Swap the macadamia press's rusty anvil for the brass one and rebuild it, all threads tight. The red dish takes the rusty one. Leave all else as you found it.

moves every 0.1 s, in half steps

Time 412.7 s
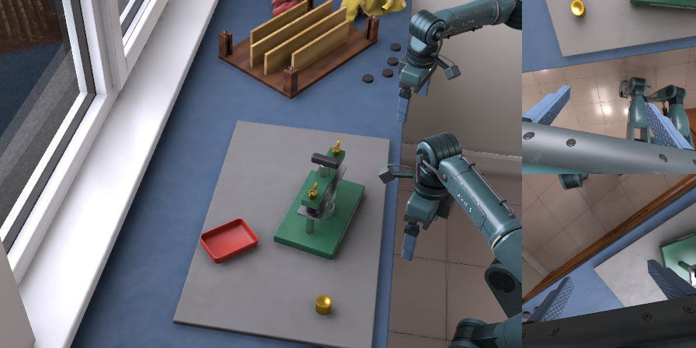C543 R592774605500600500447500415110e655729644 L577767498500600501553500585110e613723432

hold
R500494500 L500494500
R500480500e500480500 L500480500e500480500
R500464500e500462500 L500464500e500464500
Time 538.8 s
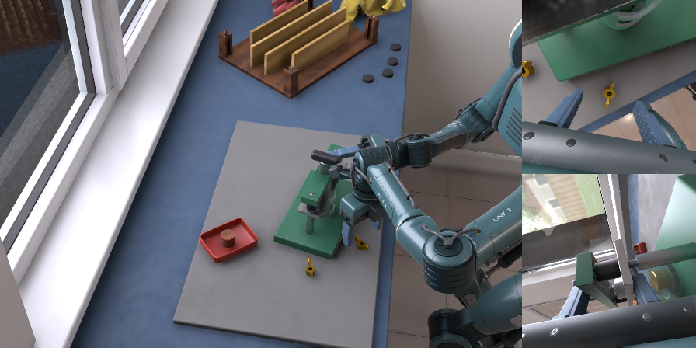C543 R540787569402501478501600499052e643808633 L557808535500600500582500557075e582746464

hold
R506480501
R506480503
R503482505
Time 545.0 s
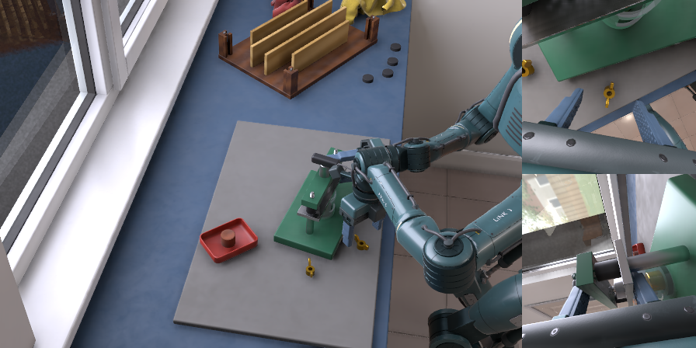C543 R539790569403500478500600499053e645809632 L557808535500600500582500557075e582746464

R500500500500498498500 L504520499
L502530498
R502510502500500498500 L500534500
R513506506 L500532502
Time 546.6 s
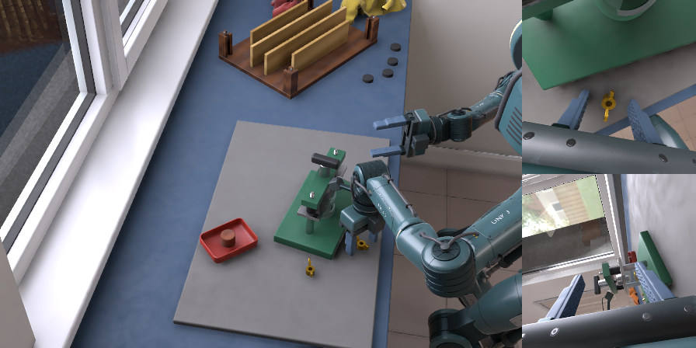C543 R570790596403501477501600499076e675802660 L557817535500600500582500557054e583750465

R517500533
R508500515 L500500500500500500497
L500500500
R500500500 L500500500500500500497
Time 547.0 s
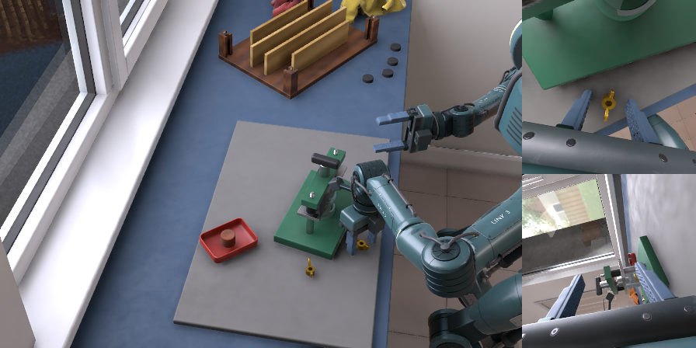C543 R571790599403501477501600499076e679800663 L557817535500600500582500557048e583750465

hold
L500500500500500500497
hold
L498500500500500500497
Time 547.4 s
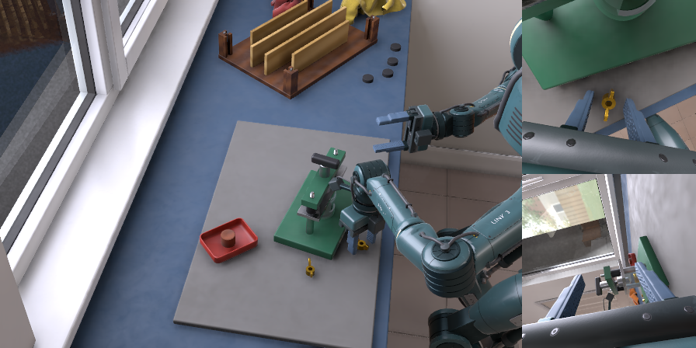C543 R571790599403501477501600499076e679800663 L557817535500600500582500557042e583750465

L498502502
hold
hold
hold
L500500500500500500460
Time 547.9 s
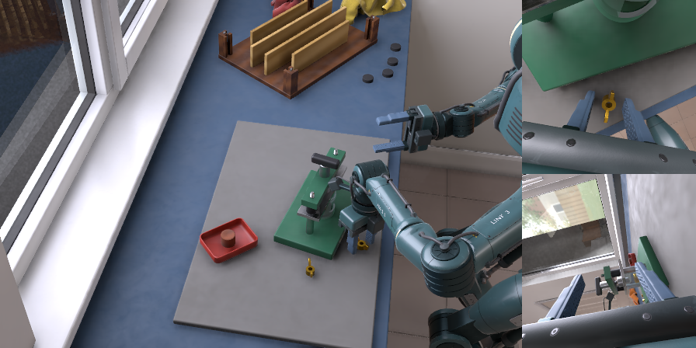C543 R571790599403501477501600499076e679800663 L557817535500600500582500557042e582750465

L500500500500500500460
L500500500500500500467
hold
hold
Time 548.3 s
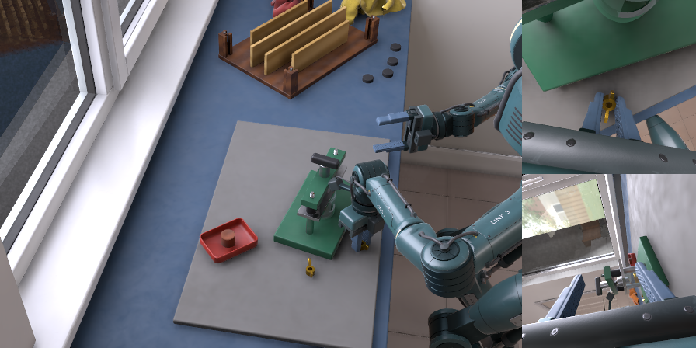C543 R571790599403501477501600499076e679800663 L557818535500600500582500557018e582750465

hold
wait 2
L500484500
L500464500e499478494
L498436500
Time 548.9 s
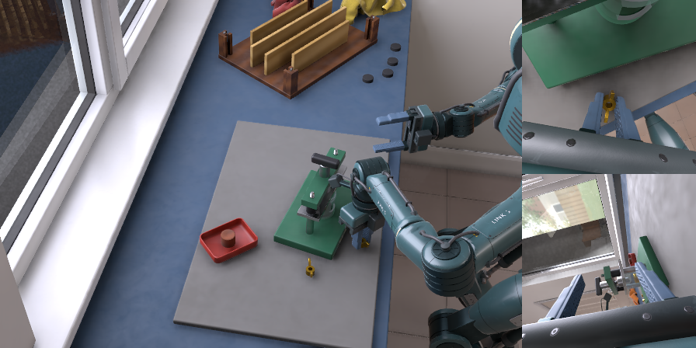C543 R571790599403501477501600499076e679800663 L557814535500600500582500557018e582748465

L500414498
L500400498
L500396498
L498394500
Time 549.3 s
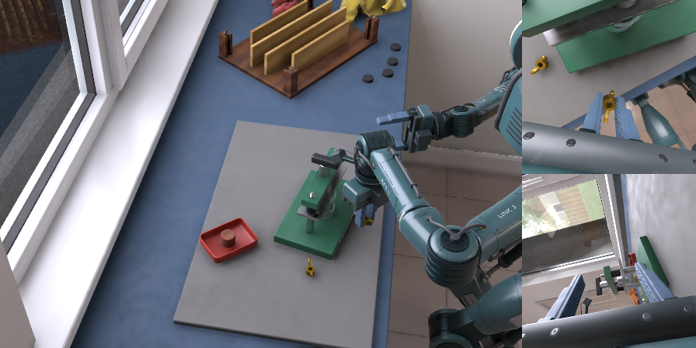C543 R571790599403501477501600499076e679800663 L557794535500600500582500557018e582740463

L498394502498498500500e495450507
Re495498505 L497402508498490500500
L495416515500476500500
L489438531500448500500
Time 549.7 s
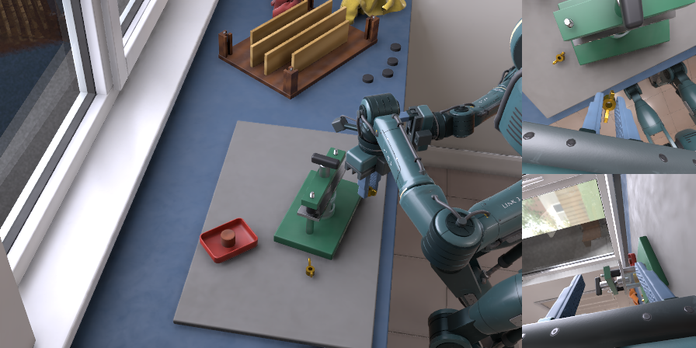C543 R571790599403501477501600499076e678799664 L557773537500600500577500564018e580731466

L482456548500422500500
L480478560498404500500e472472556
L479492563500396500500
L479498563500396500500
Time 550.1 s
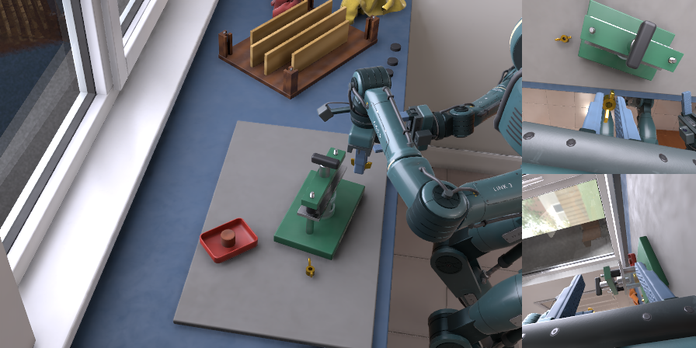C543 R571790599403501477501600499076e678799664 L553767548500600499522500597018e575726477

L479500563500394500500
L479500563500394500500
L479500563500394500500
L477500563500394500500e488486563
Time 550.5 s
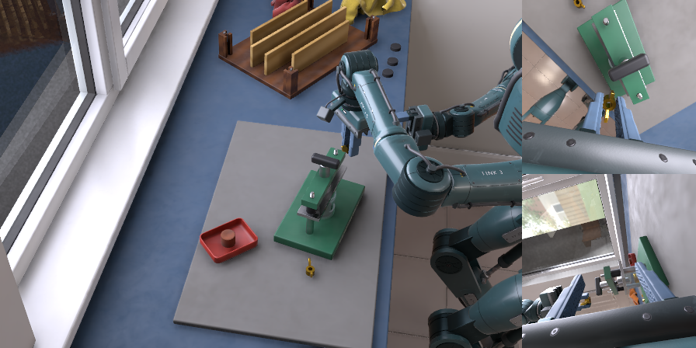C543 R571790599403501477501600499076e678799664 L549767562501600499448501585018e571725491

L477500563500396502500e492482561
L483502556500406502500
L486508548500422500500
L489518531502448500500
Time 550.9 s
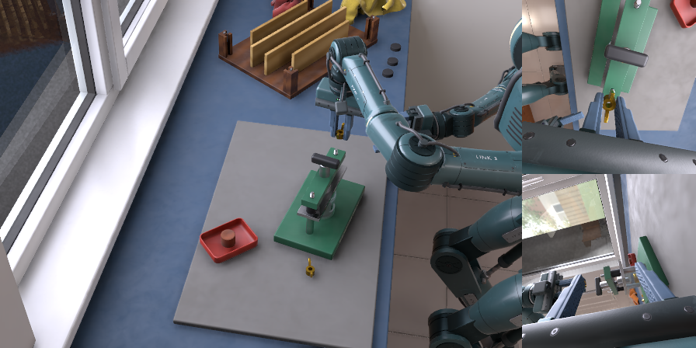C543 R571790599403501477501600499076e678799664 L545767574501600499406501534018e569722503

L493528515502472500500
L499534504500488500500
L500532502
L500520500
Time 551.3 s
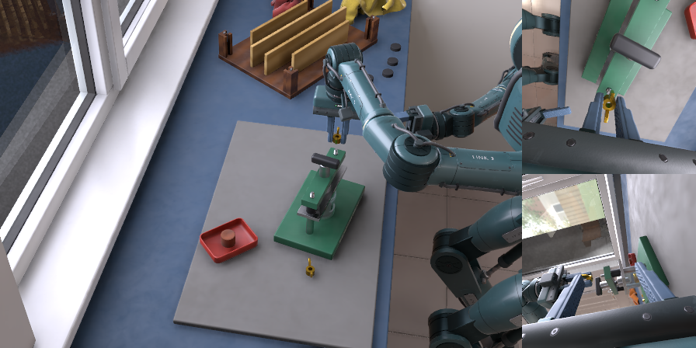C543 R571790599403501477501600499076e678799664 L544774576500600500402500521018e568726505

hold
hold
L500500500
L500502500
L502512502
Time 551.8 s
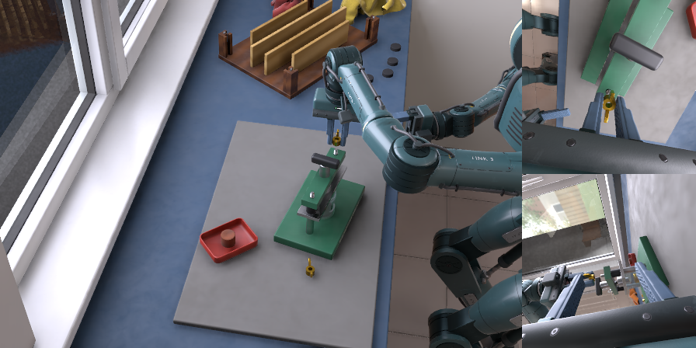C543 R571790599403501477501600499076e678799664 L544775576500600500402500521018e568726505

L502520502
L502524502
L500522500
L500518500
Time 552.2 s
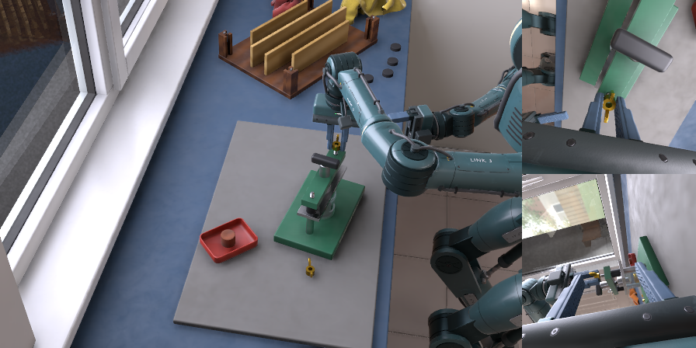C543 R571790599403501477501600499076e678799664 L544780576500600500402500521018e568729505

L500514500
L500512500
L500510500500502500500
L500508500500510500500
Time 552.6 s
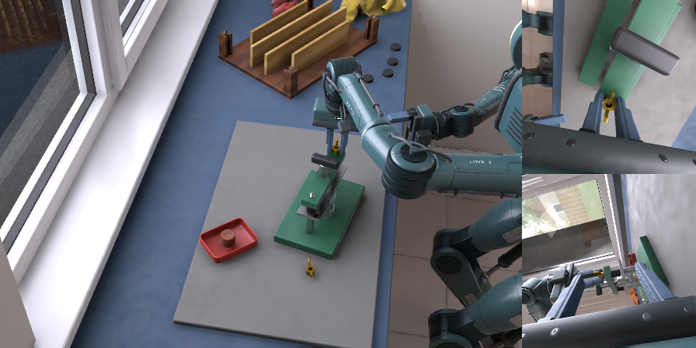C543 R571790599403501477501600499076e678799664 L544782576500600500402500521018e568730505

L500508500500522500500e500500500
L500508500500546500500e500500500
L500508500500566500500e500502498
L500508500502578500500e501502496
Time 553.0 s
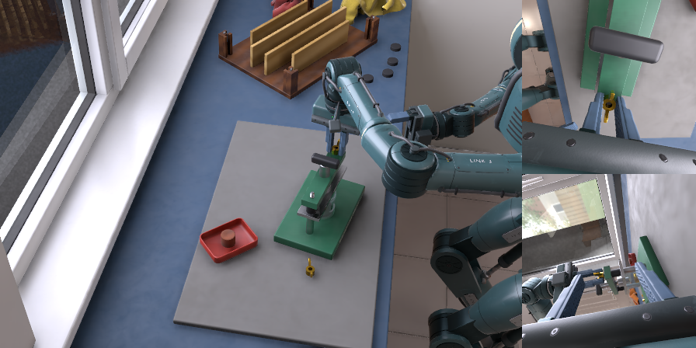C543 R571790599403501477501600499076e678799664 L544782576500600500413500549018e568729505

L500508500502578500500
L502508500500564500500
L502508500500542500500
L502508500502522500500
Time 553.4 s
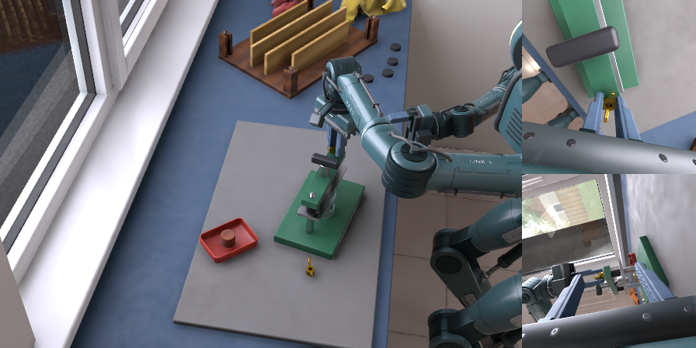C543 R571790599403501477501600499076e678800664 L544782576500600500443500582018e568730505

hold
hold
L502508500500500500534
hold
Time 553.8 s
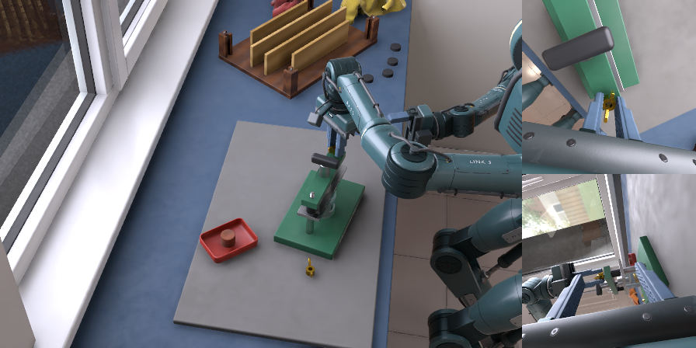C543 R571790599403501477501600499076e678800664 L544782576500600500445500584019e568730505

hold
hold
hold
hold
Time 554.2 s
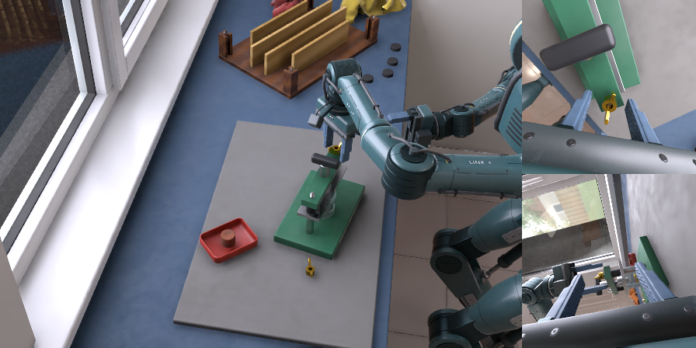C543 R571790599403501477501600499076e678800664 L544783576500600500446500584050e568730505

hold
L498492500
L496484499
L495480503
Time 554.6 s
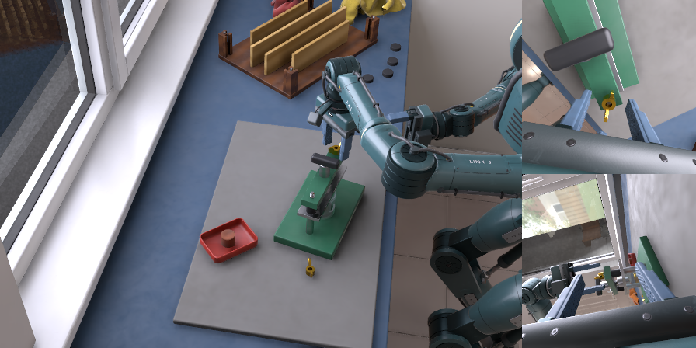C543 R571790599403501477501600499076e678800664 L543781576500600500445500584052e568730505

L493484507
L483492505
L471498503
L459500503
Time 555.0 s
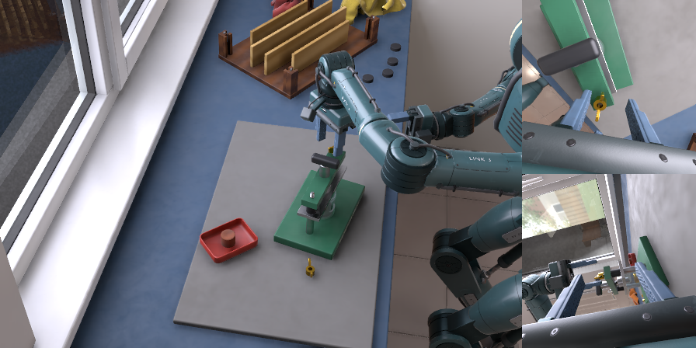C543 R571790599403501477501600499076e678800664 L539779577500600500446500584052e568729507

L454502511
L465502529
L484502546
L514500551
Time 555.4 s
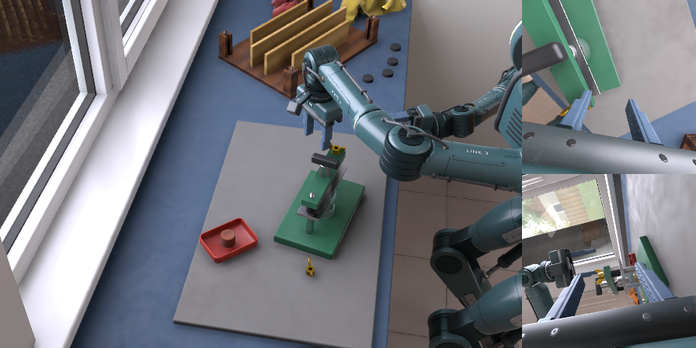C543 R571790599403501477501600499076e678800664 L534779584500600499445501584052e568729516

L537500545e505492521
L553500523
L559500502
R500500500 L545500475
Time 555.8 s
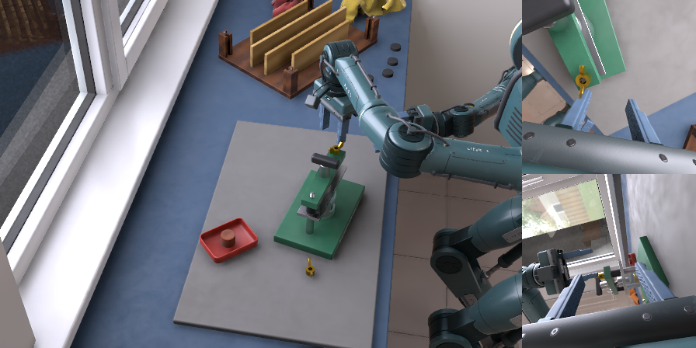C543 R571790599403501477501600499076e678799664 L543779588500600500446500584052e568728517

L521500457
L492500448
L467500452
L448502469
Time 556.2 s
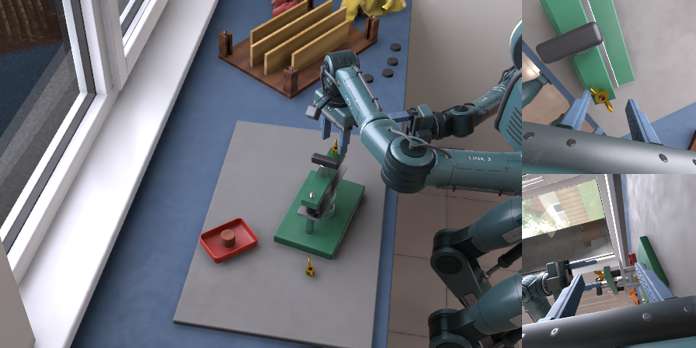C543 R571790599403501477501600499076e678799664 L542779578500600500446500584052e568729508

L441502490
L452500518
L471500540
L500500551
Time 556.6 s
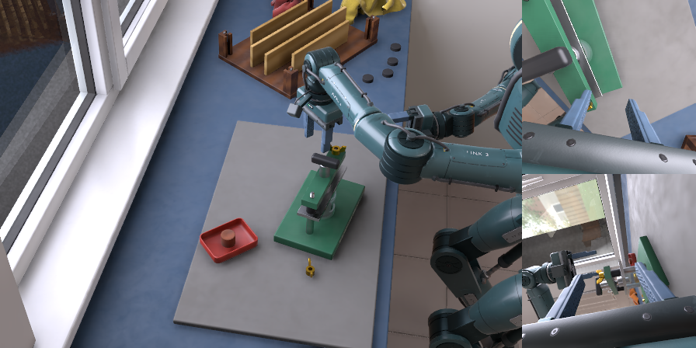C543 R571790599403501477501600499076e678799664 L533780582501600499445501584052e568730514

L524500551e504494539
L547500536e502492514
L558500516e500492486
L553500486
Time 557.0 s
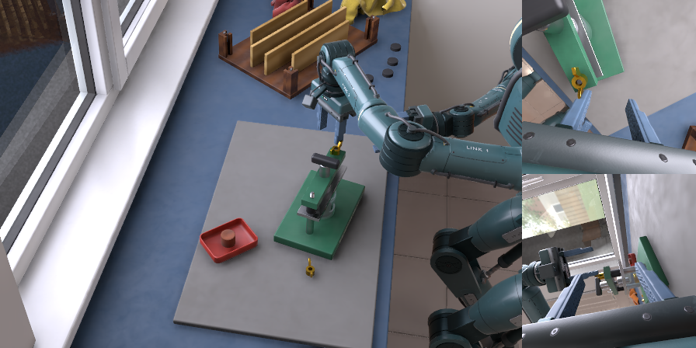C543 R571790599403501477501600499076e678799664 L543780588500600500446500584052e569729518

L534498465
L506500450
L482502448
L458502459
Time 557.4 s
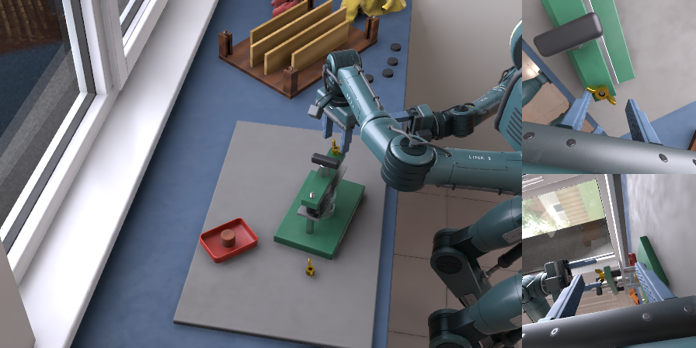C543 R571790599403501477501600499076e678799664 L543780579500600500446500584052e568729508

L443502476
L442502505
L459500530
L486500546
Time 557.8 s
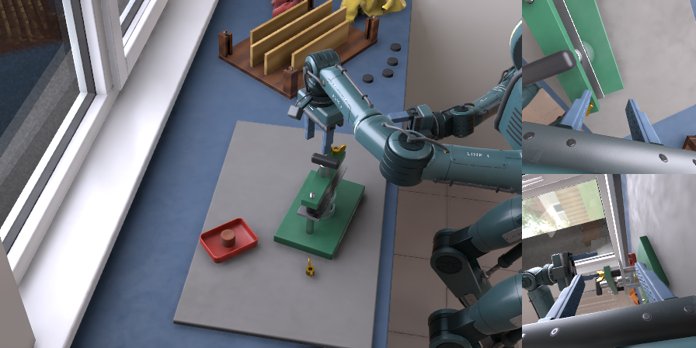C543 R571790599403501477501600499076e678799664 L533780581501600500445501584052e568730513

L510500552
L537500545
L554500529e502490500
L557500501e498490473
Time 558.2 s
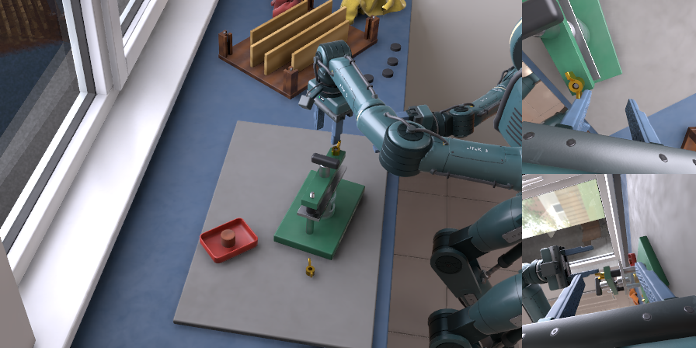C543 R571790599403501477501600499076e678800664 L541780588500600500446500584052e569729519

L547500475
R500500500 L519500459
L496502453
L482500461
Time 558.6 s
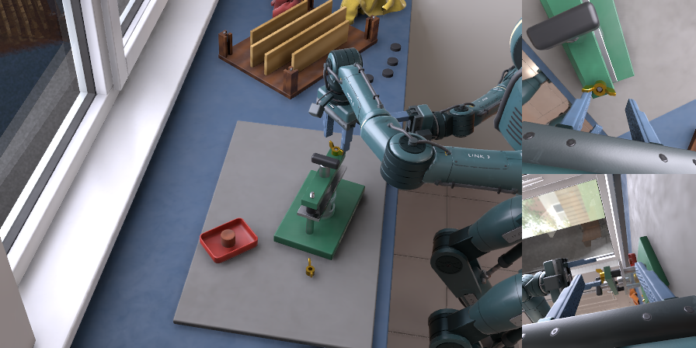C543 R571790599403501477501600499076e678799664 L544780581500600500446500584052e568729510

L484500473
L488500488
hold
L498500500
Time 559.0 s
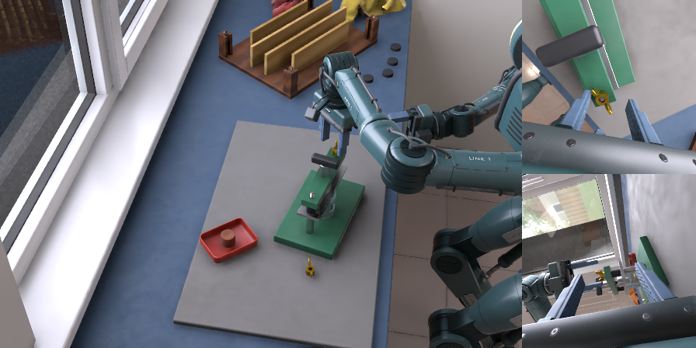C543 R571790599403501477501600499076e678799664 L542780578500600500445500584052e568729507

hold
L496500497
L487500492
L474500488
L470502495
